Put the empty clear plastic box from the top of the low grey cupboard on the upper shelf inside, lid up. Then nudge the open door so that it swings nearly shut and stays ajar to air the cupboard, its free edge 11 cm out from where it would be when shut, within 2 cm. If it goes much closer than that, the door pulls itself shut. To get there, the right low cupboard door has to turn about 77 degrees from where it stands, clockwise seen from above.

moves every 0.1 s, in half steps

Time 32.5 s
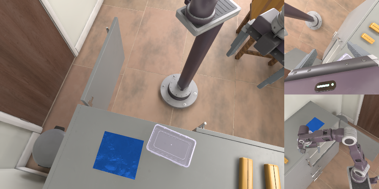C566 R572604316500600500552500415110e561525376

hold
R494504496500496498500
R485510489498490498500
R474518480498480496500
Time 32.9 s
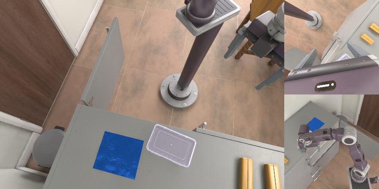C566 R571605314501600499556499417110e560525375

R468522474496470494500
R466524471495464490500
R464524473493462491500
R464524471493462493500
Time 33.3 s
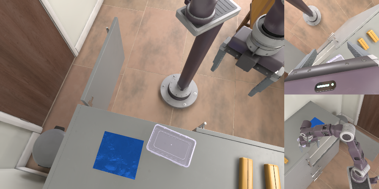C566 R565609309507600497572493431110e555527372

R464524473491462493500
R464524473491462493500
R464524473491462493500
R464524473491462493500
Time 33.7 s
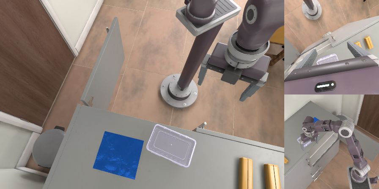C566 R557614303514599494588485455110e549530368

R464524473489462493500
R462524473487462493500
R464524473488462495500
R464524475488462495500
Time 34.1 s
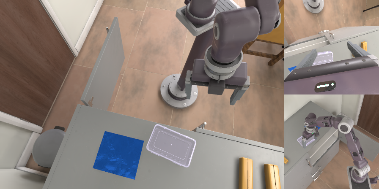C566 R550618299520598492595479477110e541534364

R464524475488462495500
R462524473486462495500
R464526473486464495500
R464526475486464495500
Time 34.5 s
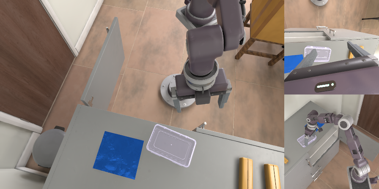C566 R542624293526596489596474507110e532540360

R464526475486464495500
R462526475484462495500
R464526475482464495500
R464526475482464495500
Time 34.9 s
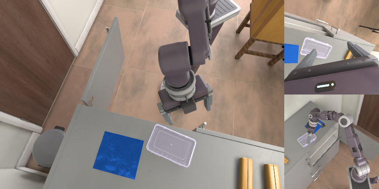C566 R535629288533593486590473534110e523547357

R466526473482464495500
R464526473482464497500
R464526473482466497500
R464528475480466498500
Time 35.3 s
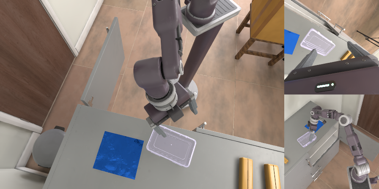C566 R529633284538591484580476555110e515557354

R468528474480466498500
R470530474480466498500
R470530472478466498500
R470534472478466498500
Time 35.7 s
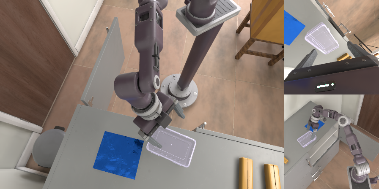C566 R522640278545587481562485577110e509569351

R472534474478468498500
R478538474478470500500
R486538477480474500500
R496534480484478499500
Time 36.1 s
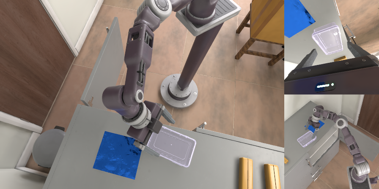C566 R518647274550584479545496589110e508581346

R503528486488484499500
R505518492492492501500
R504508496
hold
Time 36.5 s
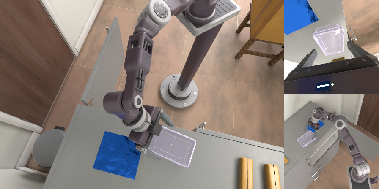C566 R519650272551583478540500592110e508585345

hold
R500502500
R506510500500500498500
R512518499
R514522497500500496500
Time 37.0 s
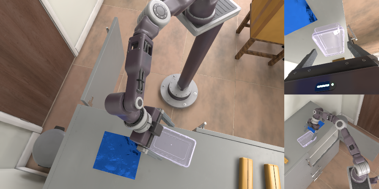C566 R521652272552582478540500592110e507586345

R512524495498500494500
R512526495497500492500
R514526495495500492500
R515526493495500488500
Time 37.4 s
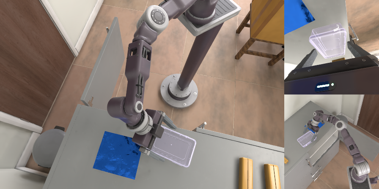C566 R523657271556579476540500592110e507590344

R518526495493500485500
R520524496490500479500
R522520500488500473500
R520516502488500471500
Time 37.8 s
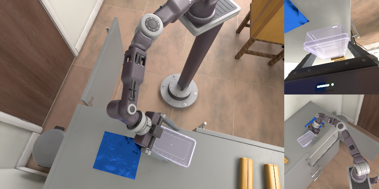C566 R527662270568568471539500592110e504598346

R516512505488500471500
R514508505490500475500
R510508505490500479500
R508504503493500485500
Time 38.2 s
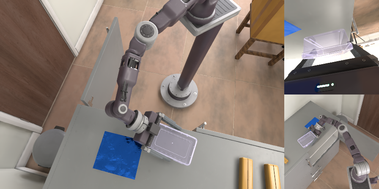C566 R529663271577555467540500592110e502606348

R506504504495500488500
R504502502497500492500
hold
R500500500
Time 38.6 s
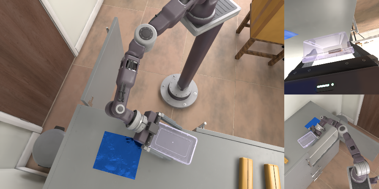C566 R530664271580550466540500592110e501610348

hold
hold
R500500500500500500496
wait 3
R500500500500500500496
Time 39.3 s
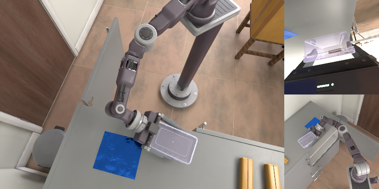C566 R530664271580550466540500592106e502610348

hold
R500500500500500500496
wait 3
R496482506500504500500
R493464513500510500500
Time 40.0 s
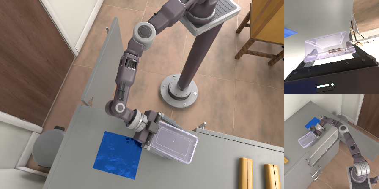C566 R530662272579550464541500591104e500609349

R482456522500520502500e436444577
R474460530500528500500
R467466539500536500500
R465476543500538498500
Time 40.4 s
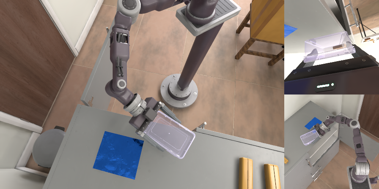C566 R525655278570550449559500581104e488597366

R463484543500538498500
R463490543500538498500
R463492543502538500500
R461496543502538500500
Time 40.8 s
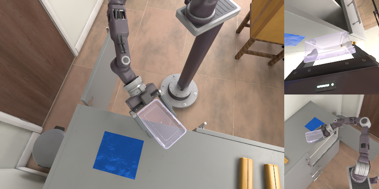C566 R517653286554550432578500562104e482587383

R461498543500538500500
R459500545500538500500
R460500547500540500500
R460502549502540500500
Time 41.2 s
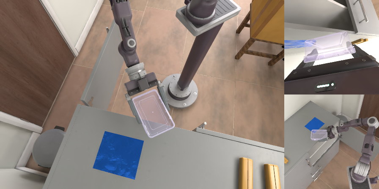C566 R510652295534550420592500539104e481581396

R462504551502538500500
R460506555500538500500
R461508559500540500500
R461514563500540500500
